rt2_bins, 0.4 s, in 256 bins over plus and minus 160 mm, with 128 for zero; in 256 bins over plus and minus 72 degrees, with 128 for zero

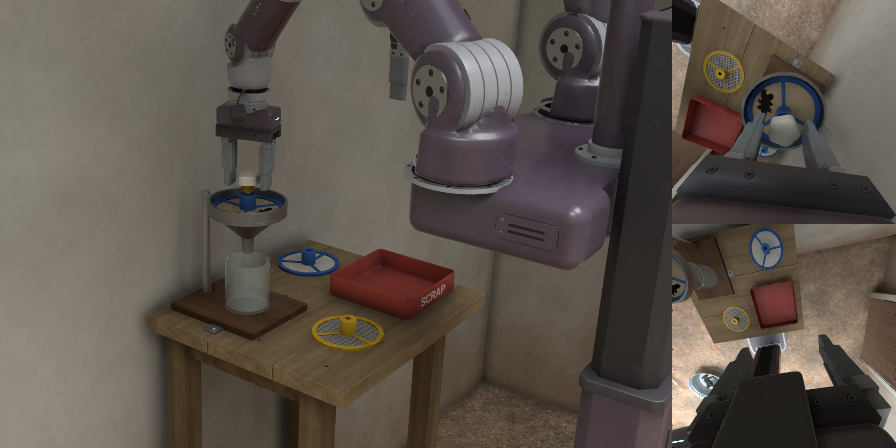R 377 -249 378, 1 0 -100, 0 -100 0, 94. L 529 13 244, 1 0 -100, 95 30 1, 52. Base. Camera -432 1190 746, 52 -78 -36, -82 -57 4

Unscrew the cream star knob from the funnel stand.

0 128 128 128 128 128 128 0 128 128 128 129 129 38 114 128 128 128
